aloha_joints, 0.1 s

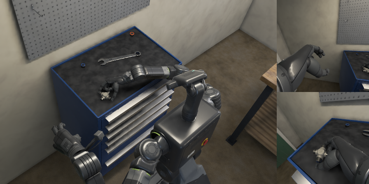R joints 68 24 -62 107 54 -60 76, 472 96 19, -17 66 -73, 97 25 0, 48, tips 15 5 125, 15 93 126, 6 43 74, -10 40 66, -22 39 60. L joints 112 120 -50 120 113 -72 42, 259 452 284, 54 -43 -72, -83 -42 -36, 52, tips 15 -14 124, 24 -80 125, 6 -81 125, -10 -40 67, -22 -39 60. Torso joints 253. Base. Camera -267 703 1248, 41 -48 -78, -68 -73 10
[1.953, 2.097, -0.867, 2.098, 1.965, -1.265, 0.725, 0.54, 0.015, -0.014, 0.124, 0.024, -0.080, 0.125, 0.006, -0.081, 0.125, -0.010, -0.040, 0.067, -0.022, -0.039, 0.060, 1.195, 0.413, -1.087, 1.875, 0.951, -1.044, 1.324, 0.50, 0.015, 0.005, 0.125, 0.015, 0.093, 0.126, 0.006, 0.043, 0.074, -0.010, 0.040, 0.066, -0.022, 0.039, 0.060, 0.253, 0.000, 0.000, 0.000]

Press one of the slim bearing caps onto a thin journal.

[1.953, 2.097, -0.867, 2.098, 1.965, -1.265, 0.725, 0.54, 0.015, -0.013, 0.124, 0.024, -0.080, 0.125, 0.006, -0.081, 0.125, -0.010, -0.040, 0.067, -0.021, -0.039, 0.060, 1.195, 0.414, -1.086, 1.876, 0.951, -1.044, 1.324, 0.46, 0.015, 0.015, 0.125, 0.015, 0.102, 0.125, 0.006, 0.043, 0.074, -0.010, 0.040, 0.066, -0.021, 0.039, 0.060, 0.253, 0.000, 0.000, 0.000]
